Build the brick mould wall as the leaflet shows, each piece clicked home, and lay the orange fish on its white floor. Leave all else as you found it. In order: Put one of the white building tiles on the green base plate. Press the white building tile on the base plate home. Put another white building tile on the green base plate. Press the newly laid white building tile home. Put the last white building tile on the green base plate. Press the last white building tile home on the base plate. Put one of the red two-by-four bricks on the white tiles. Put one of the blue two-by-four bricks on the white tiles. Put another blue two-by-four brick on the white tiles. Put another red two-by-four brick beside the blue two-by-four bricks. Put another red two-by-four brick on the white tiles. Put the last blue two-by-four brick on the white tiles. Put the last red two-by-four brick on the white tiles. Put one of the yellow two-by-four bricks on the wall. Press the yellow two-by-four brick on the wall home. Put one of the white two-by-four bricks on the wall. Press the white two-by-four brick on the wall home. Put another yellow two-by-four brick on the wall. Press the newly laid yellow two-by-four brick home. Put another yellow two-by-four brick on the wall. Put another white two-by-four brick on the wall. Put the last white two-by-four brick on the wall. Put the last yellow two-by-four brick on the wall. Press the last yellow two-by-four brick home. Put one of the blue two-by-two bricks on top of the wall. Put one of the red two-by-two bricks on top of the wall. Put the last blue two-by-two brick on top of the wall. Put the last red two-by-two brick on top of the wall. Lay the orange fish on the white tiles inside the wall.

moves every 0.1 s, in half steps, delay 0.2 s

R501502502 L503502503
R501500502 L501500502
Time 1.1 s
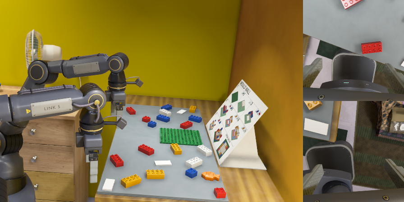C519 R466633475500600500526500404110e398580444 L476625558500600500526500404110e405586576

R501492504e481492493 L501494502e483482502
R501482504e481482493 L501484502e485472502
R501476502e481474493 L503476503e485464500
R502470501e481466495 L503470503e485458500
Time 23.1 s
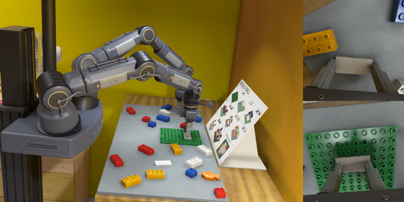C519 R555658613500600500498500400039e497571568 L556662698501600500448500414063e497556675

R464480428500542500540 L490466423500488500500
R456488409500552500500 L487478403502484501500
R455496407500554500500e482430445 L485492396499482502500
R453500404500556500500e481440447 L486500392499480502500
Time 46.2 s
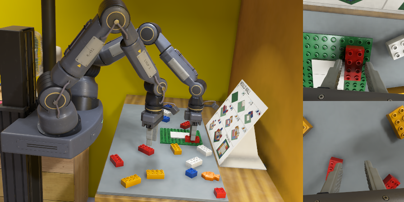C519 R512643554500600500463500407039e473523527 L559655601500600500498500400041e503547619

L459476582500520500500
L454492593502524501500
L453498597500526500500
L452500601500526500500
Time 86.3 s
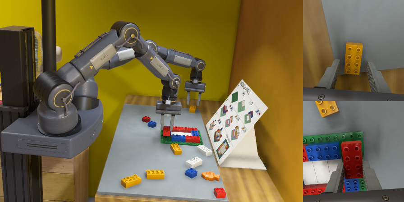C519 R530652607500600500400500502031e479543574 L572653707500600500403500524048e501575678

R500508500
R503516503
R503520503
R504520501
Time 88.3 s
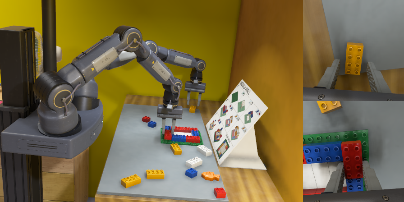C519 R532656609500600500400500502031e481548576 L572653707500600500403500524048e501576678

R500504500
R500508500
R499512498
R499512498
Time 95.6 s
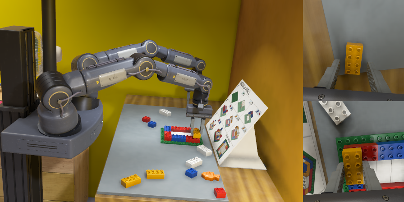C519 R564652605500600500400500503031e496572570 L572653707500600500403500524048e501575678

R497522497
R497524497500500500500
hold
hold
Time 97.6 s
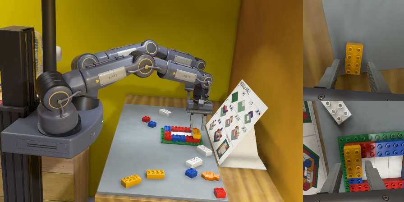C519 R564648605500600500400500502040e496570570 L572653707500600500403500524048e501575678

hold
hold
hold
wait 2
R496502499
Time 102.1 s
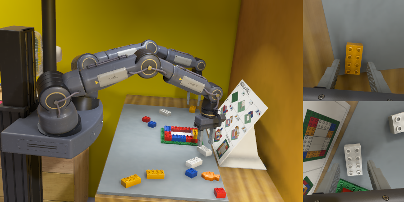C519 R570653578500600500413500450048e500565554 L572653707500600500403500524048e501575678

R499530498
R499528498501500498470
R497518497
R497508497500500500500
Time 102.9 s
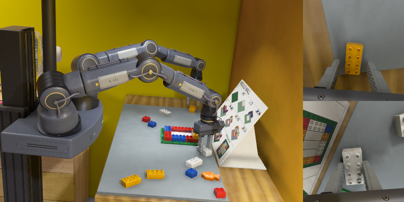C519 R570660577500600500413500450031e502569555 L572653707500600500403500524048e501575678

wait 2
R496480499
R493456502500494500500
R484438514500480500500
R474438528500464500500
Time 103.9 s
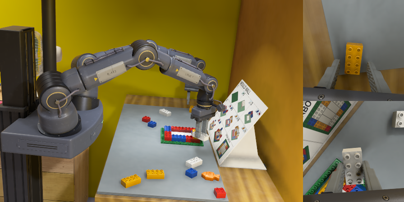C519 R564645585500600500433500426031e497558556 L572653707500600500403500524048e501575678

R456502548500436500500
R459502545500440500500
R467508539500452500500
R476514529500464500500
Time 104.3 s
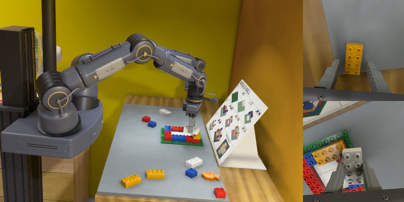C519 R555645596500600500475500403031e494553559 L572653707500600500403500524048e501575678

R486512513500480500500
R493504502
hold
hold
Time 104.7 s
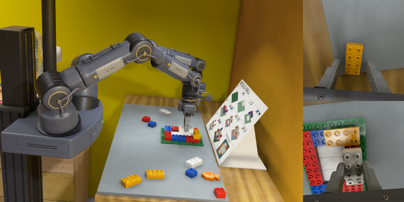C519 R551647601500600499498499400031e493553561 L572653707500600500403500524048e501575678

R501508498
R502516499
R503520497
R501520496
R501518498
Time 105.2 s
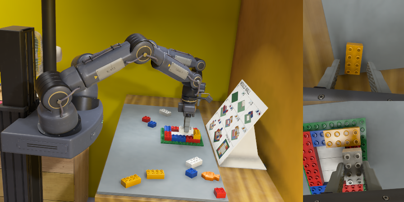C519 R551648601500600500497500400031e493554561 L572653707500600500403500524048e501575678

R501514498
R499512498500498500500
R499514498
R498516499
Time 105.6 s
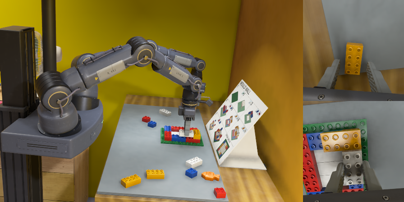C519 R552652601500600500497500400031e494557562 L572653707500600500403500524048e501575678

R498518499
hold
R497518497
hold
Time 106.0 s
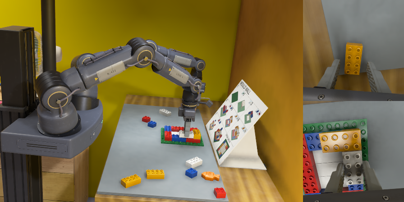C519 R552653601500600499498499400031e495558562 L572653707500600500403500524048e501575678

hold
R497510497
R497502497500500500510
R496500499500500500509
hold
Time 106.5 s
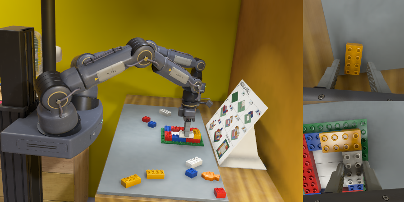C519 R552653601500600500498500400031e495558562 L572653707500600500403500524048e501576678

hold
hold
R499500498
R499498498
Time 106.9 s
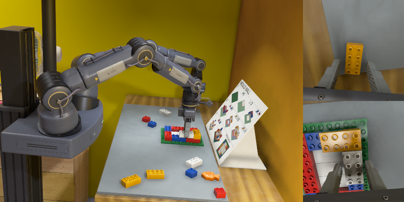C519 R552653601500600499498499400040e495557562 L572653707500600500403500524048e501575678

R499492498
R498484499
R498480499
R497480497
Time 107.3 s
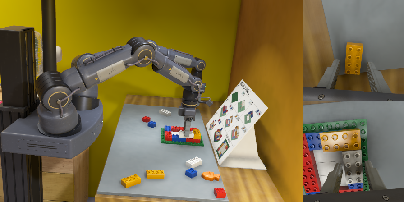C519 R552651601500600499498499400040e494557562 L572653707500600500403500524048e501575678

R497486497
hold
R498502499
R498502499502500501473
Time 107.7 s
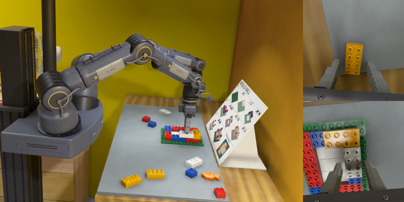C519 R552648601500600499498499400040e494554561 L572653707500600500403500524048e501575678

hold
hold
hold
hold
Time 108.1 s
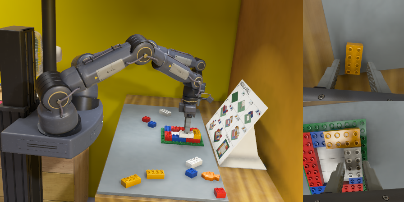C519 R552648601500600500498500400025e494555561 L572653707500600500403500524048e501575678

hold
R499502498
R499506498
R497510497
R497510497
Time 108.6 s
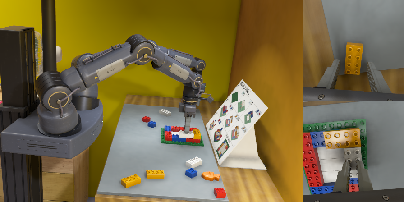C519 R552648601500600500498500400013e494555561 L572653707500600500403500524048e501575678

R498508499
R498510499
R498512499
R499516498
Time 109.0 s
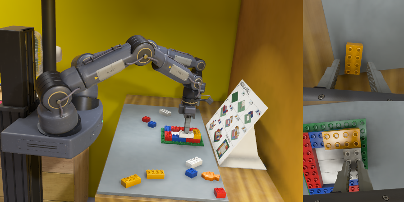C519 R552649601500600500498500400013e494555561 L572653707500600500403500524048e501575678

R499520498500500500500
R499524498
R499528498
R499526498
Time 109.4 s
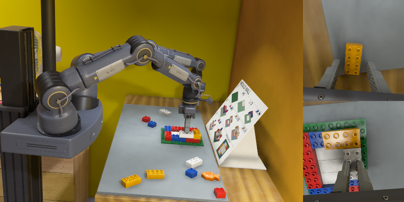C519 R552650601500600500498500400013e494556562 L572653707500600500403500524048e501576678

R499530498
R499534498
R499536498
hold
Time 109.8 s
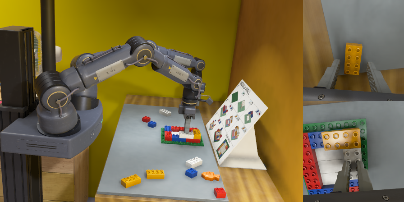C519 R552650601500600500498500400013e494556562 L572653707500600500403500524048e501576678

hold
R497516497
R497494497
R495466495
R490442485501500498535
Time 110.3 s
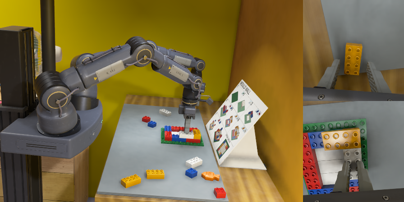C519 R552650601500600500498500400013e494556562 L572653707500600500403500524048e501576678

R477454456501498498500e486446459
R466480427500496500500
R460494410500496500500
R455498405500496500500
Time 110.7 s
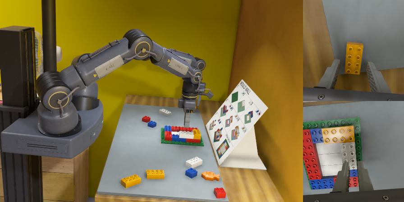C519 R550641597500600500499500400020e492548557 L572653707500600500403500524048e501575678

R454502402500496500500
R455502401499494502500
R454502402499494502500
R454502402500496500500
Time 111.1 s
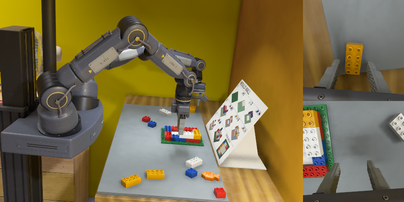C519 R541641576501600500502500400048e487536543 L572653707500600500403500524048e501575678

R455502405500496500500
R455500401500496500500
R455502401500494500500
R455502405
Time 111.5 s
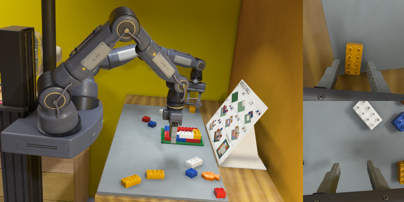C519 R531641555500600500506500400048e480529529 L572653707500600500403500524048e501576678

R454504402499496502500
R457510407498494501500
R466532427
R477554454500498500500
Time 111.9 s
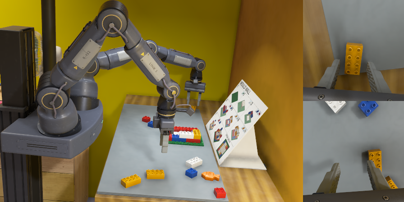C519 R522641534500600501509501400048e472524516 L572653707500600500403500524048e501576678

R488558476
R494546490
R497526497
hold
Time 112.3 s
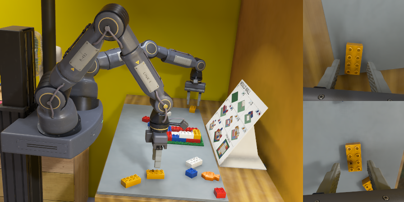C519 R517650523500600500512500401048e474527511 L572653707500600500403500524048e501576678

R498502499
hold
hold
hold
R500514500
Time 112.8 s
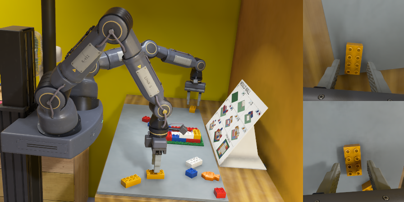C519 R517653522500600500511500401048e476529511 L572653707500600500403500524048e501576678

R500526500
R501530498
R499528498500500500470
R498520499
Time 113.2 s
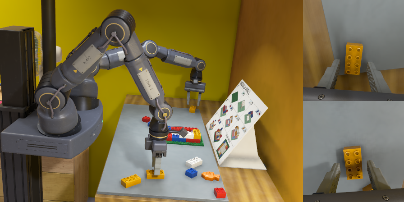C519 R517656522500600500512500401048e478530512 L572653707500600500403500524048e501576678

R498510499
hold
hold
hold
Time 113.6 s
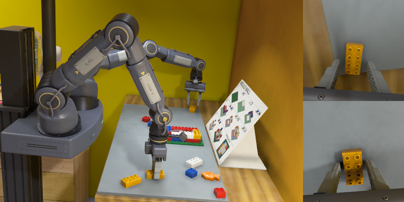C519 R517660522500600500512500401038e481533512 L572653707500600500403500524048e501576678

hold
hold
R498480501
R498458506
R502442521500502500500
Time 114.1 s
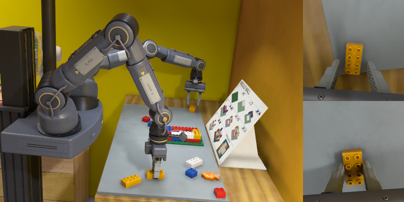C519 R517659522500600500511500401031e481533512 L572653707500600500403500524048e501576678

R509438542
R517452569500504500500
R520476588500504500500
R523492599500504500500
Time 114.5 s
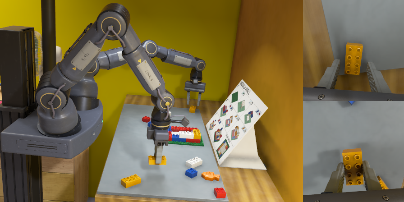C519 R519647529500600500510500401031e474526514 L572653707500600500403500524048e501576678

R522500603500506500500
R523502606501506498500
R524502604502506499500
R524502604
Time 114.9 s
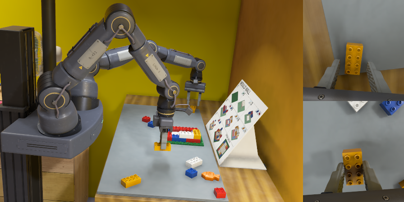C519 R524644552500600499506499400031e478527527 L572653707500600500403500524048e501576678

R522502601500504500500
R522500601500506500500
R524500604501506498500
R524502602502506499500
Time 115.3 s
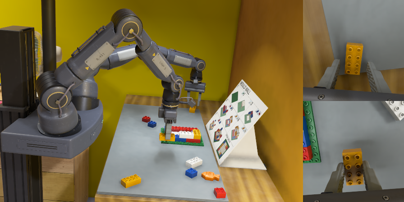C519 R529645575500600499502499400031e482531542 L572653707500600500403500524048e501575678

R520504595
R515510573500504500500
R509514544
R504510522
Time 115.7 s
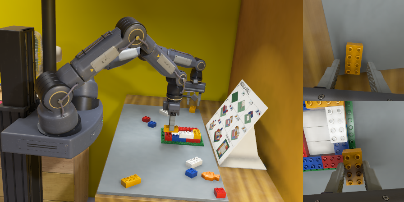C519 R534645597500600500499500400031e485539556 L572653707500600500403500524048e501575678

hold
hold
hold
R501508498
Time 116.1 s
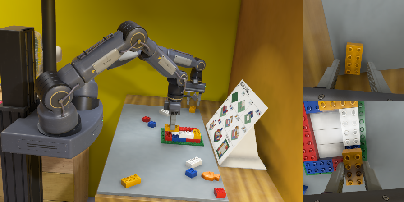C519 R536646601500600499497499400031e487543561 L572653707500600500403500524048e501575678

R501516496
R503520497501498498500
R502520499
R501520498
